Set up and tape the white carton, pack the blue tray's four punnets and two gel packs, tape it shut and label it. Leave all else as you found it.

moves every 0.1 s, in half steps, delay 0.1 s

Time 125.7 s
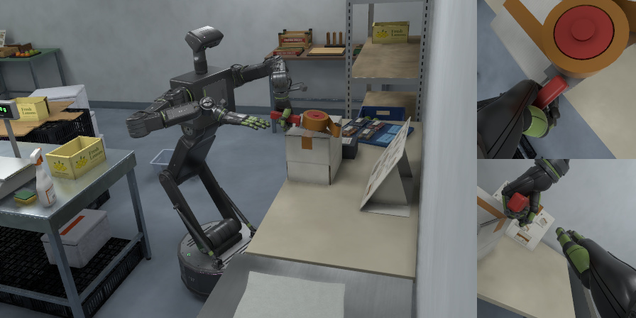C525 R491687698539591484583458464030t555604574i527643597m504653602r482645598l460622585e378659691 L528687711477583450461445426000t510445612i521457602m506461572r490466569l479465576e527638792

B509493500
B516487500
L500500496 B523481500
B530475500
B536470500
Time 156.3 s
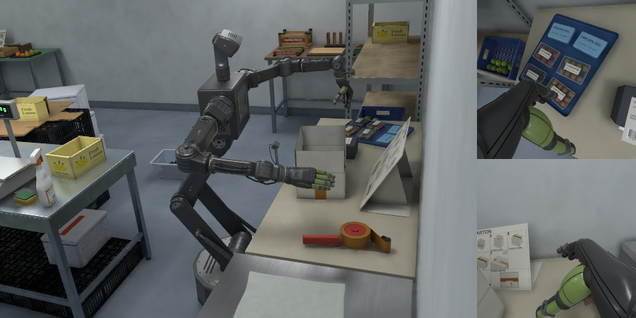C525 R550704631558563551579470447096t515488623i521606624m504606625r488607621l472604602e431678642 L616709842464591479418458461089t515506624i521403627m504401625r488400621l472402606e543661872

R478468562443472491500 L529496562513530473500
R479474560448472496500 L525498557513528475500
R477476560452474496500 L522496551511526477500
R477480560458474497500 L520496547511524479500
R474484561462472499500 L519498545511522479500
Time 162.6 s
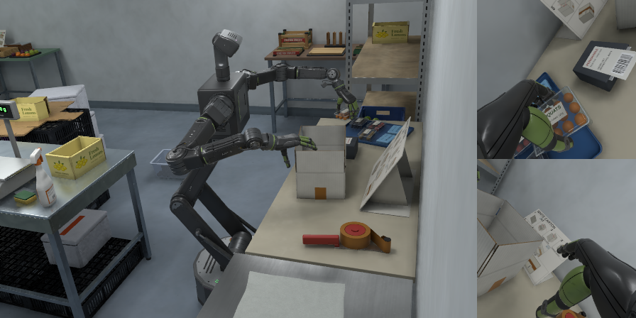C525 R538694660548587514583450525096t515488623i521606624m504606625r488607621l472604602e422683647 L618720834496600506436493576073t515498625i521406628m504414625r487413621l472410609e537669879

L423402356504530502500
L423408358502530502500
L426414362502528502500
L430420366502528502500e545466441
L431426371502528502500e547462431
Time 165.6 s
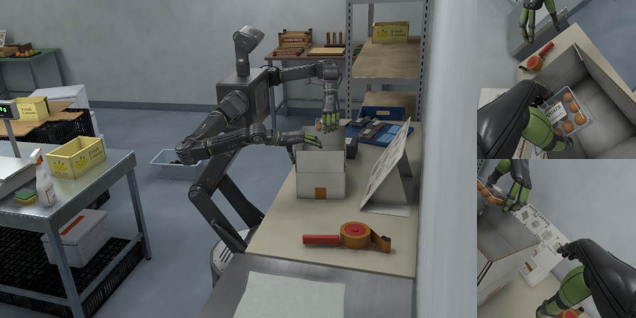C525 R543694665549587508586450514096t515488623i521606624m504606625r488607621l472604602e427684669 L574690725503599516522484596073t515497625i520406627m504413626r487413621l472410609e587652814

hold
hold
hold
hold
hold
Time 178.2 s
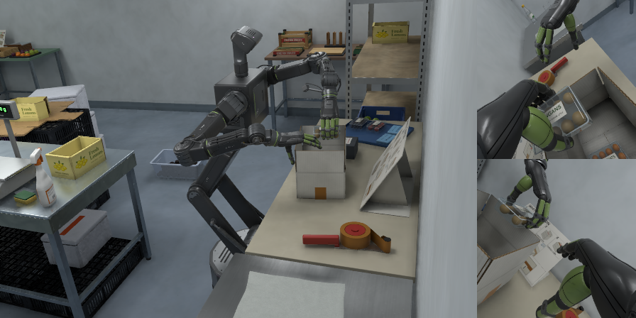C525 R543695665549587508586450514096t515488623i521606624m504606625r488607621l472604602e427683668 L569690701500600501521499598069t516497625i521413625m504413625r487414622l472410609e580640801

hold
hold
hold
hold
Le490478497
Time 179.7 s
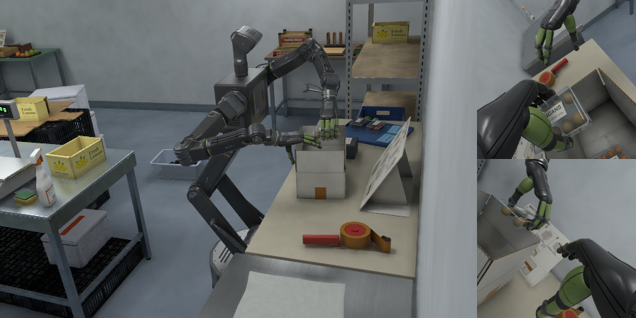C525 R543694665549587508586450514096t515488623i521606624m504606625r488607621l472604602e428683668 L570690701500600500521500598069t515497625i521413625m505413626r488413622l472410609e570624798

L500522502
L498554502t500481499e521544493
L498600502e539584495
L500640502e543616491
L498672504e537646490
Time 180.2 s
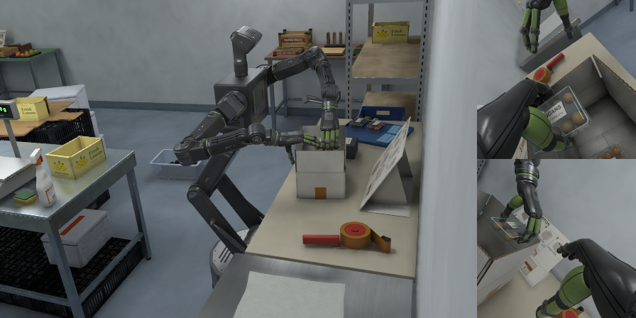C525 R543694665549587508586450514096t515488623i521606624m504606625r488607621l472604602e428683668 L570707701500600501521499598069t515497624i521413625m505413626r488413622l472410609e575634797

L498676504e525668495
L498648504498500500500e508654501
L498606502e494620503
L498572502e488586501
L498552504t501481500m500506499e486564496
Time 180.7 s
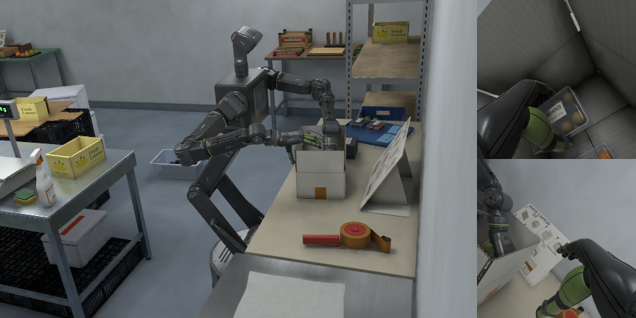C525 R543694665549587508586450514096t515488623i521606624m504606625r488607621l472604602e427683668 L570746701500600500521500598069t515497624i521413625m505413626r488413622l472410609e580672797

L498536504e488546497
L500522502e492526501
L495518505e494516497
hold
hold
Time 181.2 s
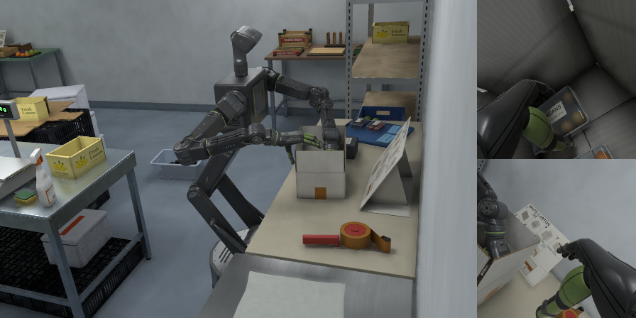C525 R543694665549587508586450514096t515488623i521606624m504606625r488607621l472604602e428683668 L571752701501600499520501598069t516497624i521413625m505413625r488414622l472410609e578682797

hold
Lt500491500i500505500m500503500r500502500
Lt499500500i500501500m500501500r500501500e496514500
Lt500502500i500498500m500498500r500498500l500498499
Lt500504500i500495500m500495500r500495500l500496498
Lt500505500i500491500m500491500r500490500l500493497
Ll500496498
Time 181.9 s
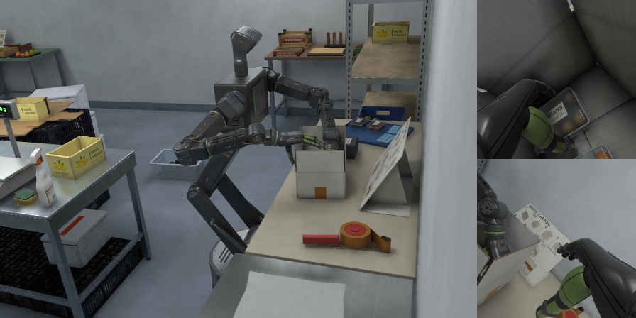C525 R543694665549587508586450514096t515488623i521606624m504606625r488607621l472604602e428683668 L571752701501600499520501598074t516500624i521411625m505411625r488412622l472409608e578683797

Lt499500500i500496500l500499500
Lm499496499r500499500
Ll500500501
L491508507i500501500l500499499e496514500
L489492505e498516504
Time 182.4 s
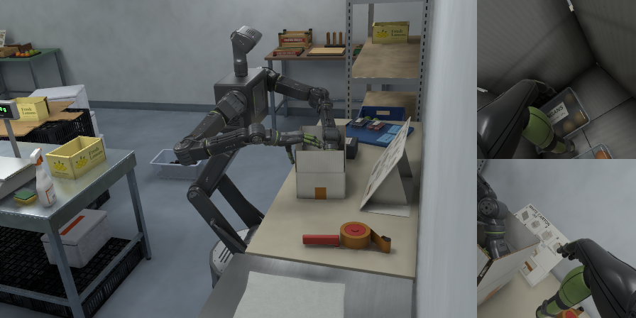C525 R543694665549587508586450514096t515488623i521606624m504606625r488607621l472604602e428683668 L571752701501600499520501598083t515502624i521404625m504405625r487404622l472405607e578683797

L489468505e499514506
L491428505e507494509
L496374503m500497500e517454508
L500326502m500498500
L498298502
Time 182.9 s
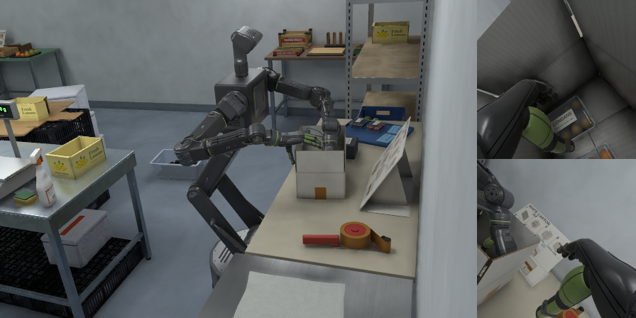C525 R543694665549587508586450514096t515488623i521606624m504606625r488607621l472604602e428683668 L570736701500600500521500598083t515502624i521405625m504403625r487404622l473407608e580681800

L500314504
Re500498500 L499362506m501500500e499424492
L509410527502496500500m500502500
L526446564502488500500m500502500
L547466607500480502500
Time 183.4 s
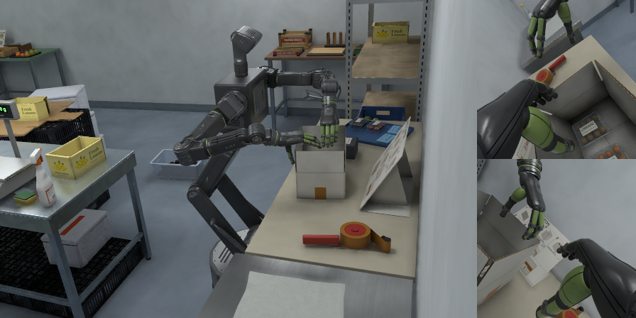C525 R543694665549587508586450514096t515488623i521606624m504606625r488607621l472604602e427683668 L571696703500600500520500598084t515502624i521405625m504402625r487404622l473407608e583660801

L565474647500472502500m500501500e535486639
L575480674502468500500e524490666
L581482691502466500500e504498682
R498498502 L583486694502464500500e482504679
L582492689504464502500e461506671
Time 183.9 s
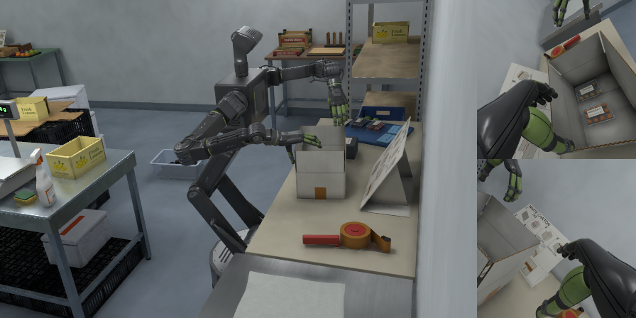C525 R543694666549587508586450514096t515488623i521606624m504606625r488607621l472604602e427683668 L588689743500600500494500600083t515502624i521405625m504404625r487404622l473407608e589658841

L575502674504468502500e448508649
L569518660504472500500
L564536651502472500500
L565554647502472502500
L563562645502474502500
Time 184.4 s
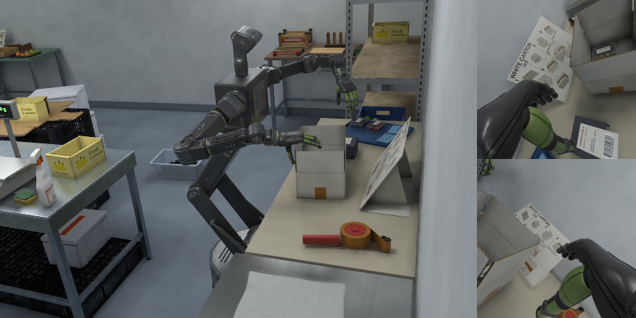C525 R543694665549587508586450514096t515488623i521606624m504606625r488607621l472604602e427683668 L608692789499600501464499593083t515502624i521405625m504404625r487404622l473407608e575661880

L561562642502474500500
L561560642502474498500
L561560640502474500500
L560562638502474500500
L560564636502474500500
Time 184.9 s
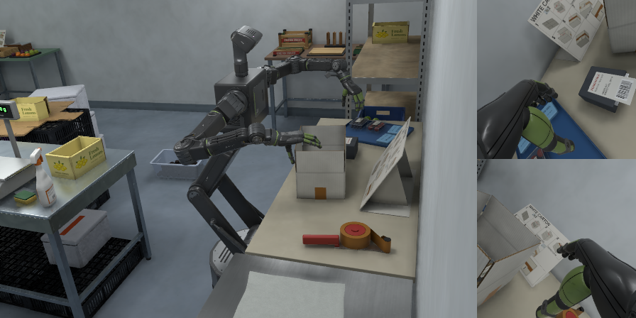C525 R543694666549587508586450514096t515488623i521606624m504606625r488607621l472604602e427683668 L625709828498600501442497582083t515502624i521405625m504404625r487404622l473407608e558665897

L562566639502474500500
L562568639502474498500e498502504
L560570636502474498500
L560570634502474498500
L544556602502480500500
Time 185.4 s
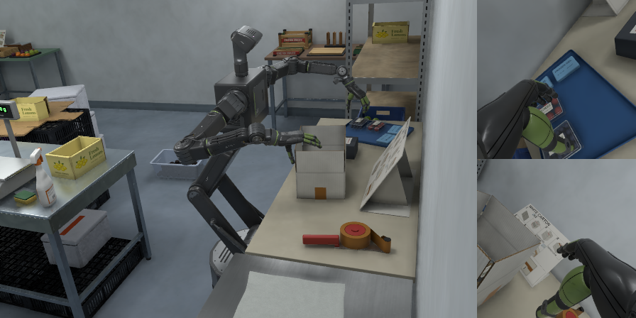C525 R543694666549587508586450514096t515488623i521606624m504606625r488607621l472604602e427683668 L642728866497600502424497565083t515502624i521405625m504404625r487404622l473407608e555667899

L522526547
L505502507502498498500
hold
hold
L500538496t500502500i500497500m500498500r500497500l499494498
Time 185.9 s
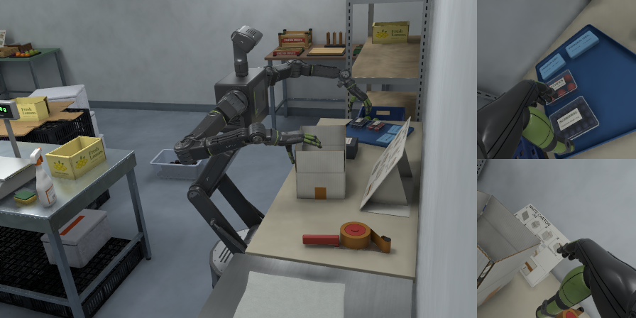C525 R543694666549587508586450514096t515488623i521606624m504606625r488607621l472604602e427683668 L648735880497600503418496558083t515502624i521405625m504404625r487404622l473407608e558670896

L502574496
L500578498t500502500m500498500r500498500
L500558500
L498540500
L498524498
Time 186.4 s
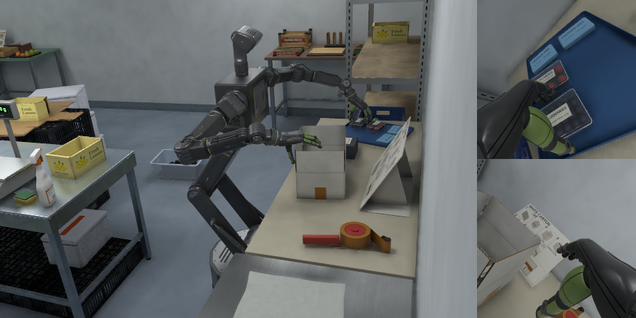C525 R543694666549587508586450514096t515488623i521606624m504606625r488607621l472604602e427683668 L648751880496600503418496558088t515505624i521402625m504402625r487401622l472401605e561676893

L498510500
hold
hold
hold
Lt500494500i500505500m500505500r500504500l500501501
hold
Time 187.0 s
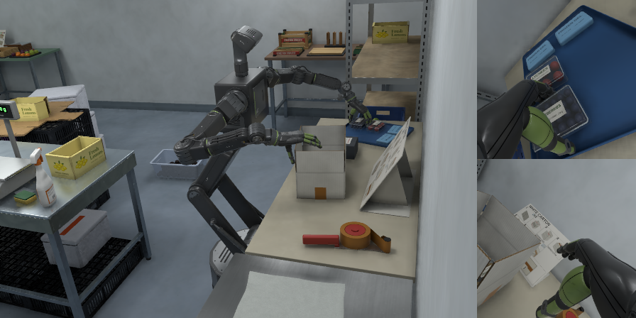C525 R543694666549587508586450514096t515488623i521606624m504606625r488607621l472604602e427683668 L648754880497600503418496558088t515505624i521402625m504402625r487401622l472401605e562678892

Lt500495500i500505500m500505500r500504500l500502501
Lt500495500i500505500m500505500r500504500l500505502
Lt500495500i500505500m500505500r500504500l500505502
Lt500495500i500505500m500505500r500505500l500505502
Lt499500500i500501500m500505500r500505500l500501500
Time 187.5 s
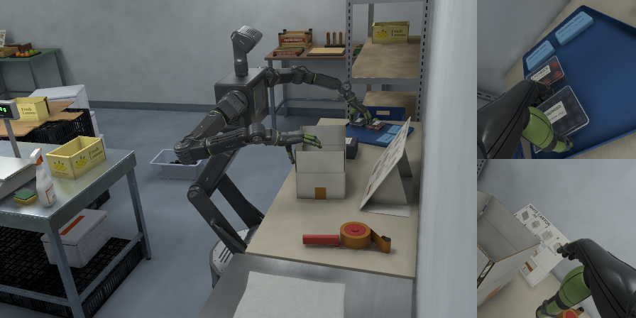C525 R543694666549587508586450514096t515488623i521606624m504606625r488607621l472604602e427683668 L648754880497600503418496558072t515497624i521410625m504410625r488408622l473409608e562678892

Lt500495500i500502500m500501500r500507500
Lt500487500i500505500m500501500r500505500
Lt500479500i500509501m500502500r500502500
L500482500m500503500
L500452500t499479499i500510500m500505499
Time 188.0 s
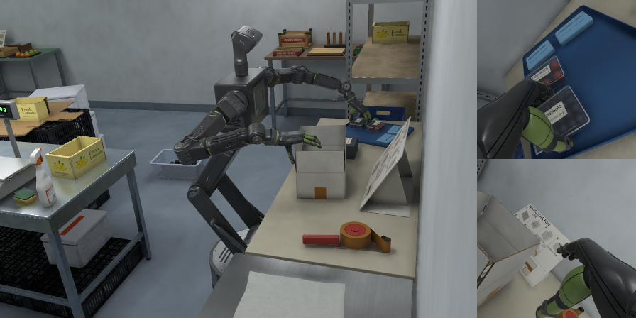C525 R543694666549587508586450514096t515488623i521606624m504606625r488607621l472604602e427683668 L648754880497600503419496558070t517496624i521411626m504411625r487412622l473411609e562678892

L498428498t498480499l500499500
L495418493
L487416476500504500500e485462520
L476416453500510500500
L463414425500518502500
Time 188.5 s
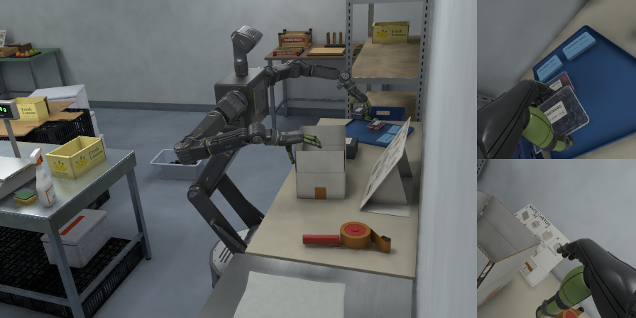C525 R543694666549587508586450514096t515488623i521606624m504606625r488607621l472604602e427683668 L646735876497600503420496560069t516495625i521411625m504411625r487412622l473409609e558670897

L452412401500522502500
L442412380500526500500
L434414365502530500500
L429416356502532502500
L427418352500534502500
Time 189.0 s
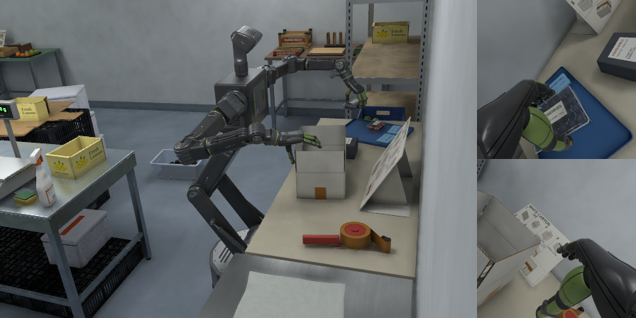C525 R543694666549587508586450514096t515488623i521606624m504606625r488607621l472604602e427683668 L632712846498600505436495576069t516495625i521411625m504411625r487412622l473409609e554665900

L429424356500532502500e546488467
L432430361502530502500e556486456
L436430367502530502500e559482443
L437432373500528502500e565482433
L439440376500528502500e564478425
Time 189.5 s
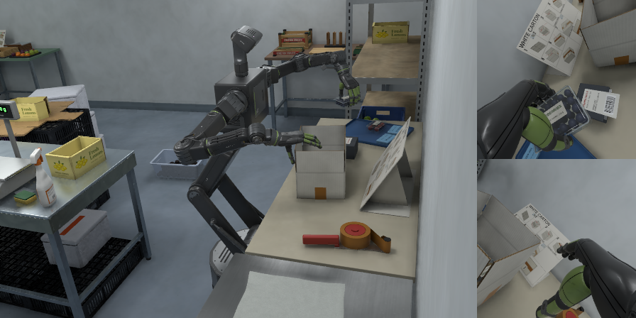C525 R543694666549587508586450514096t515488623i521606624m504606625r488607621l472604602e427683668 L614693808499600507460493591069t516495625i521411625m504411625r487412622l473409609e566662890

L439458376500528502500e560478419
L439476376500528500500
L437490375502528500500
L435496373500528500500
L435500371500528502500e538486388
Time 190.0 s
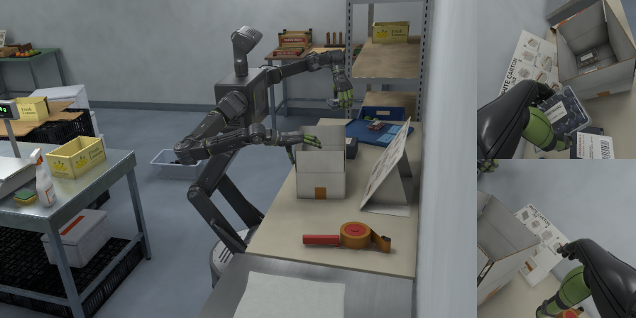C525 R543694665549587508586450514096t515488623i521606624m504606625r488607621l472604602e427683668 L598685773500600509486491599069t516495625i521411625m504411625r487412622l473409609e582657867

L433504371500528502500
L435508373500528500500
L433514371500530500500
L433518369500530500500
L448516399498522500500e489500394
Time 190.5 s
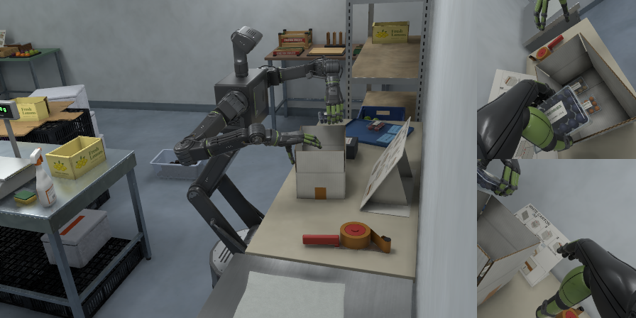C525 R543694665549587508586450514096t515488623i521606624m504606625r488607621l472604602e427683668 L580688737501599511513489598069t516495625i521411625m504411625r487412622l473409609e590655832

L475508455498510500500
hold
hold
Lt498481499m501505500r501503500
hold
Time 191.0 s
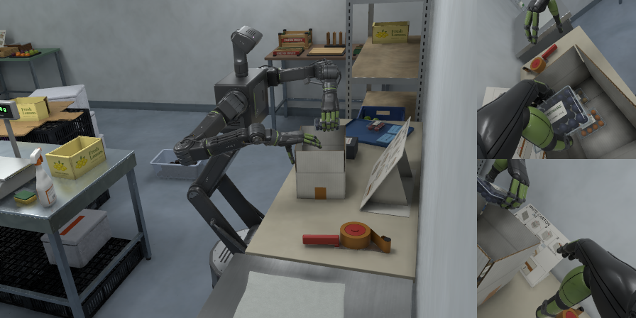C525 R543694666549587508586450514096t515488623i521606624m504606625r488607621l472604602e427683668 L575690727502599510521489597069t515495625i521411625m504411625r487412622l473409609e588655819

hold
hold
hold
hold
L500520504
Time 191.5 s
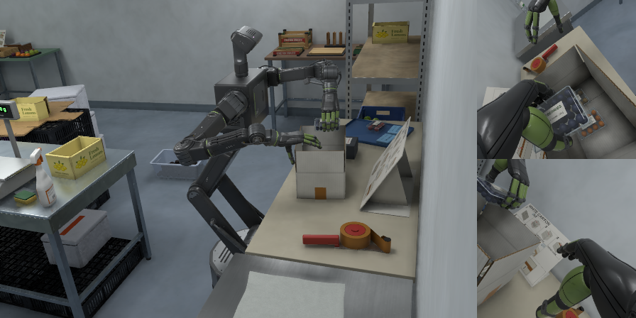C525 R543694665549587508586450514096t515488623i521606624m504606625r488607621l472604602e427683668 L575690727502599510521490597069t515495624i521411625m504411625r488411622l473409609e588655818

L500548502
L500590502
L500624502
L500650504t500481499r500503500e497576506
L498658504
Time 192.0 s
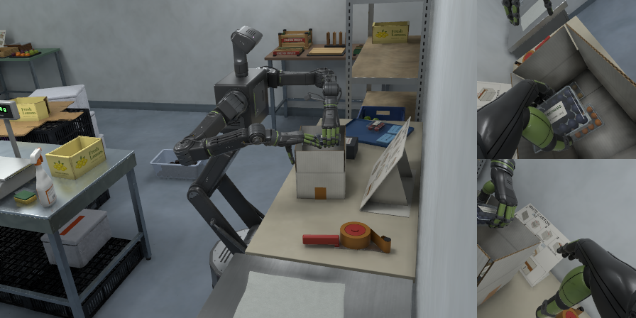C525 R543694665549587508586450514096t515488623i521606624m504606625r488607621l472604602e427683668 L576713727502599510520489597069t515495624i521411625m504411625r488411622l473409609e589666820

L498626504
L496584501
L498554502
L498542504
L500530502
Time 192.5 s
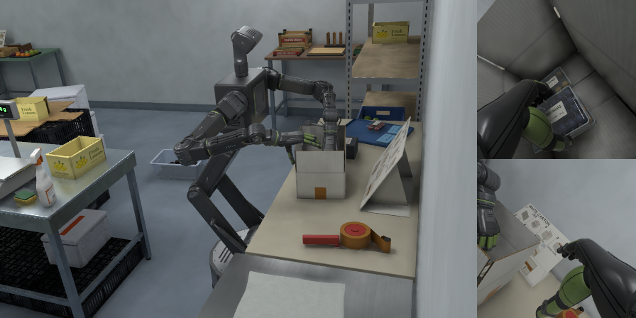C525 R543694665549587508586450514096t515488623i521606624m504606625r488607621l472604602e427683668 L576741727502599510520489597069t515495624i521411625m504411625r488411622l473409609e586682820

L500518502
L500506502
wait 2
Lt501481499m500505500
hold
L500498504
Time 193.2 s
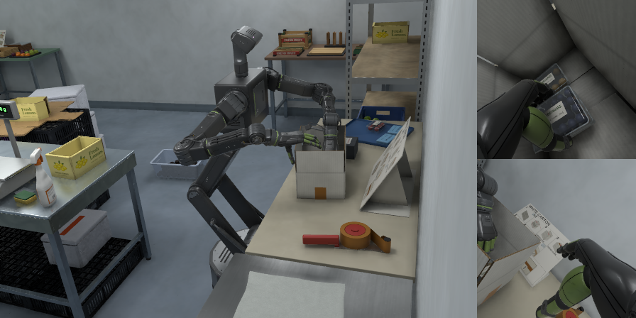C525 R543694665549587508586450514096t515488623i521606624m504606625r488607621l472604602e427683668 L575744727502599510521489597069t515495624i521411625m504411625r488411622l473409609e586685820

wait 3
Lt500490500i500505500m500503500r500501500
Lt501500500i500501500m500501500r500501500
Lt500502500i500498500m500498500r500498500l500498499
Lt500504500i500496500m500495500r500495500l500496498
Lt499505500i500493500m500493500r500492500l500494497
Lt499505500i500495500m500495500r500494500l499493497
Lt499502500l499493497
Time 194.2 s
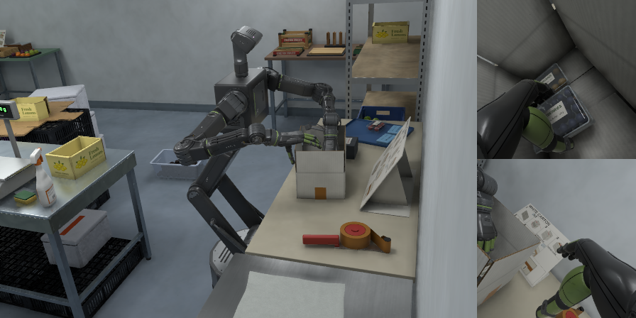C525 R543694665549587508586450514096t515488623i521606624m504606625r488607621l472604602e427683668 L576744727502599510521490597079t516500624i521407625m504406626r488406622l473408608e586685820

Ll499496498
L498496502l499498499
L498494502
L500480502
L500456502e508470501
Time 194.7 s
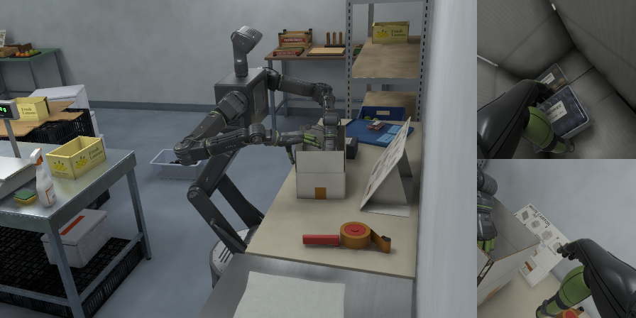C525 R543694665549587508586450514096t515488623i521606624m504606625r488607621l472604602e427683668 L575744727502599510520489597083t515502624i521404625m504404626r488404622l473406607e586685820

L500418502
L498374502
L498340502
L500320504e507406491
L503344512500498500500e502412496
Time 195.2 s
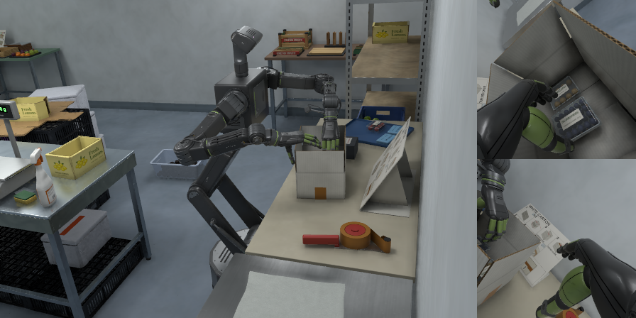C525 R543694665549587508586450514096t515488623i521606624m504606625r488607621l472604602e427683668 L576718727502599510520490597083t515502624i521404625m504404626r488404622l473406607e588671820

L507394523500496500500
L525442559500486500500
L549462607498472500500
L570472652498462500500
L583476681496454500500e476494678
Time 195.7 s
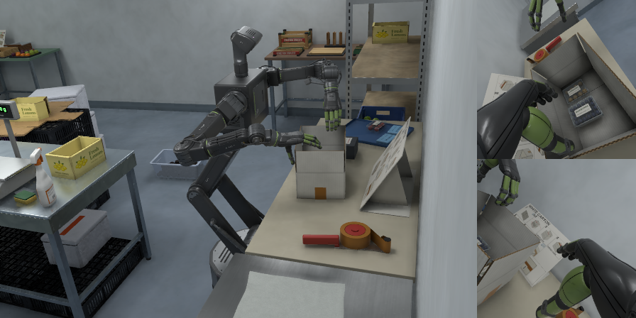C525 R543695665549587508586450514096t515488623i521606624m504606625r488607621l472604602e427683668 L581692739502600509509491599083t515502624i521404625m504404626r488404622l473406607e590657833

L584484688496452500500e454496680
L581490681498454500500
L574508666500458498500
L570532652500462498500
L567552643498464500500
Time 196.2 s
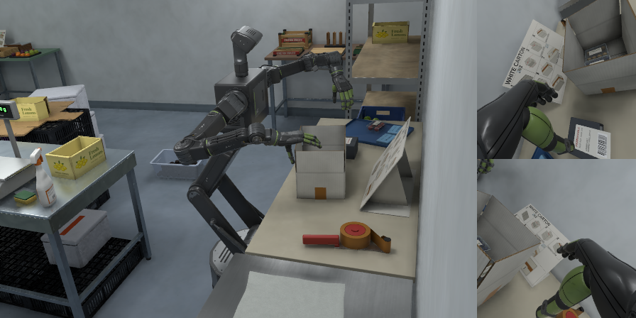C525 R543694666549587508586450514096t515488623i521606624m504606625r488607621l472604602e427683668 L603689787500600506468495594083t515502624i521404625m504404626r488404622l473406607e576659878

L563562641498464500500
L562566639498464498500
L562568637498466498500
L560570634498466498500
L559572630498466498500
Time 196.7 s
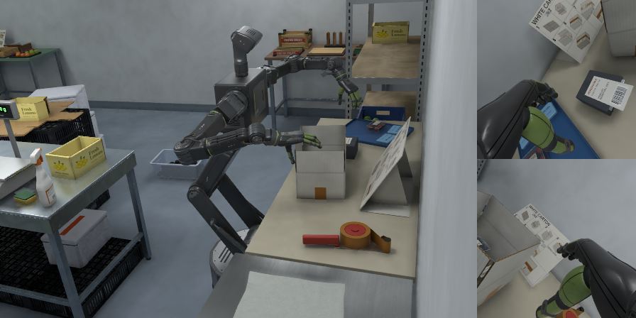C525 R543694666549587508586450514096t515488623i521606624m504606625r488607621l472604602e427683668 L620706825499600503438497578083t515502624i521404625m504404626r488404622l473406607e556664899

L559574630498466498500
L561578630498466498500
L561584630498466498500
L557586626498468498500
L543566594500474498500e519508492
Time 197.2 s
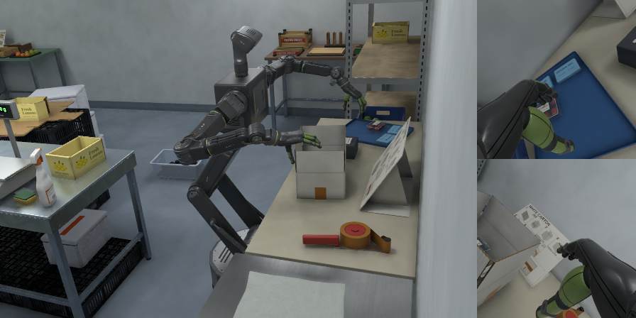C525 R543694666549587508586450514096t515488623i521606624m504606625r488607621l472604602e427683668 L636727861499600500416499555083t515502624i521404625m504404626r488404622l473406607e549666903

L521532545
L507502507
hold
hold
hold
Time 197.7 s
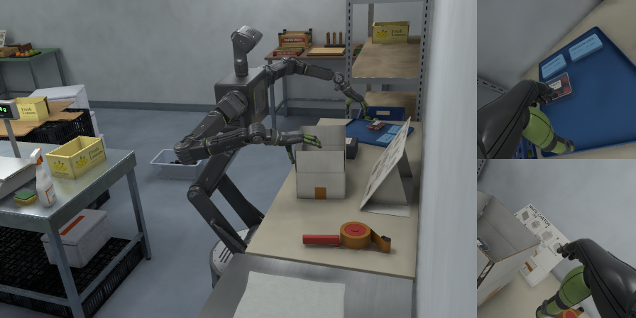C525 R543694666549587508586450514096t515488623i521606624m504606625r488607621l472604602e427683668 L642736874500600500411500545083t515502624i521404625m504404626r488404622l473406607e551667902

hold
L499498496
hold
hold
L500498498
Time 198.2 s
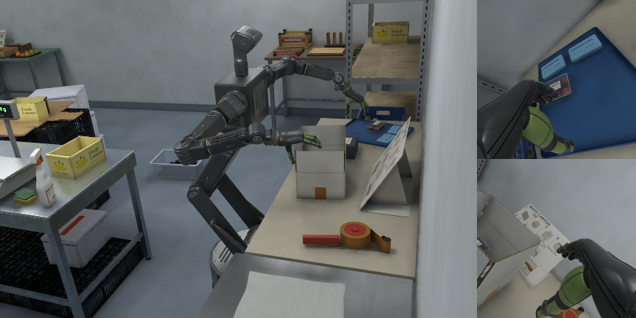C525 R543694666549587508586450514096t515488623i521606624m504606625r488607621l472604602e427683668 L642736874500600500411500545083t515502624i521404625m504404626r488404622l473406607e551667902

hold
B500501499
B499508491
L498498500 B497521477
B495535462
B494545452
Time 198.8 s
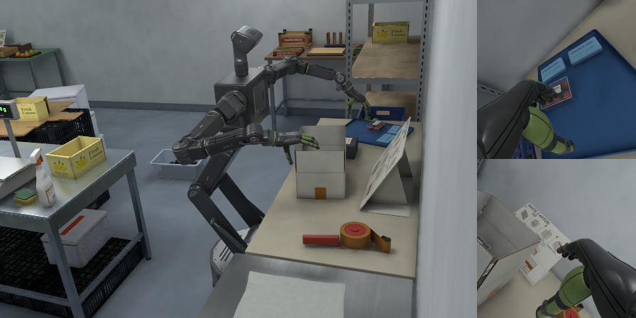C525 R540695666549587507586450511096t515488623i521606624m504606625r488607621l472604602e425683674 L646735871500600501412500548083t515502624i521404625m504404626r488404622l473406607e556667903

B494550446
B495548448
B495541456
B496528469
B498512485
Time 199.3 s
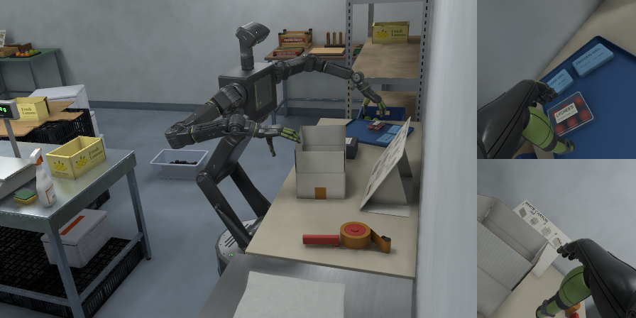C525 R525694684550587497587450495096t515488623i521606624m504606625r488607621l472604602e412683710 L666737866500600500422500563083t515502624i521404625m504404626r488404622l473406607e583667911

hold
hold
hold
hold
hold
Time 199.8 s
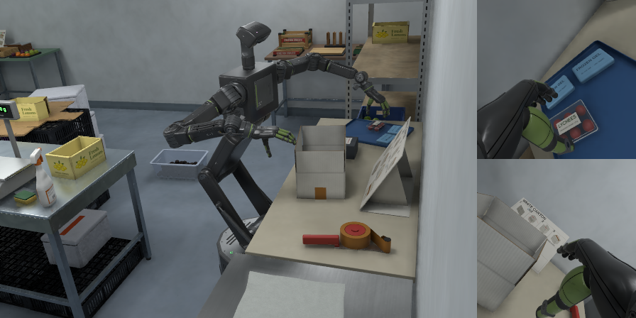C525 R522695683550587496586450492096t515488623i521606624m504606625r488607621l472604602e411683715 L668735862501600501424500565083t515502624i521404625m504404626r488404622l473406607e587667912

hold
hold
hold
L499534496t500502500i500498500m500498500r500498500l499495498
L500570496
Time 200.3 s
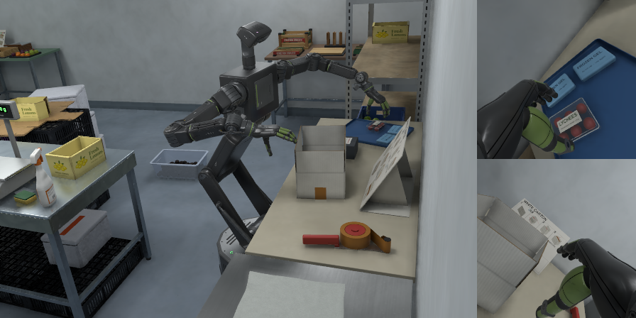C525 R523694685550587496586450493096t515488623i521606624m504606625r488607621l472604602e411683715 L668736863500600500424500565083t515502624i521404625m504404626r488404622l473406607e587667912

L500576498t500502500r500498500
L500558500
L498540502
L498522500
L498510500
